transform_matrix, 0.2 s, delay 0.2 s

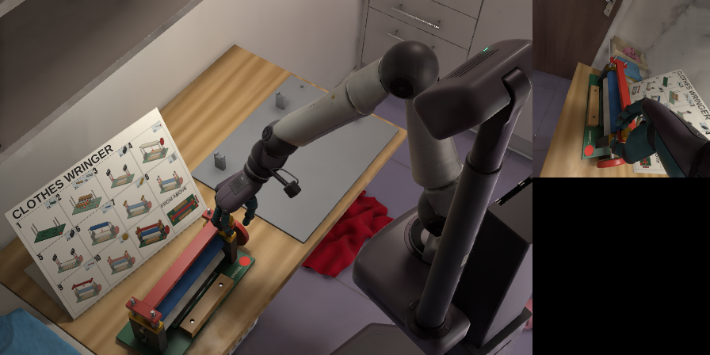R 376 288 177, 0 0 -100, 19 98 0, 26, tips 17 27 124, 24 67 126, 7 69 126, -10 40 66, -22 39 59. Base. Camera -411 838 1534, 49 -39 -78, -62 -78 0
matrix: -0.982 0.191 -0.003 0.376 0.191 0.982 0.001 0.288 0.003 0.001 -1.000 0.177; gripper: 0.026; thumb: 0.017 0.027 0.124; index: 0.024 0.067 0.126; middle: 0.007 0.069 0.126; ring: -0.010 0.040 0.066; little: -0.022 0.039 0.059
base: 0.000 0.000 0.000

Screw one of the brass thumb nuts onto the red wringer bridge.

matrix: -0.981 0.194 -0.003 0.420 0.194 0.981 -0.001 0.286 0.003 -0.001 -1.000 0.176; gripper: 0.025; thumb: 0.015 0.027 0.124; middle: 0.006 0.065 0.125; little: -0.021 0.039 0.059
